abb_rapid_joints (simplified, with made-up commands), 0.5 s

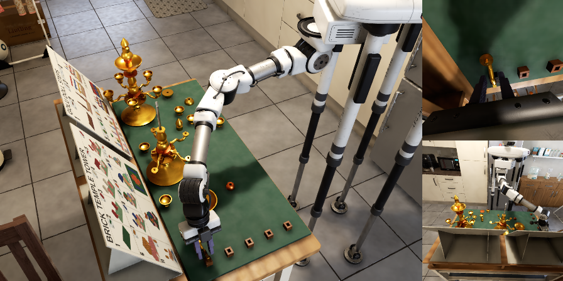R joints -24 91 -108 59 -68 60 142, 609 583 45, -13 28 -95, -90 -43 0, 27. Torso joints 671. Base. Camera 577 1128 1058, 1 -71 -71, -100 -1 -1
MoveAbsJ [-24.4,90.6,-108.0,58.8,-68.5,60.2,141.6], v10, fine, tool0;
g_MoveTo 26.6;
Set_torso [671.1];
Set_base [0.0,0.0,0.0];

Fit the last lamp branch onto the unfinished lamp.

MoveAbsJ [-24.3,91.0,-107.9,59.1,-68.4,60.4,141.8], v10, fine, tool0;
g_MoveTo 0.0;
Set_base [-0.1,0.2,0.0];
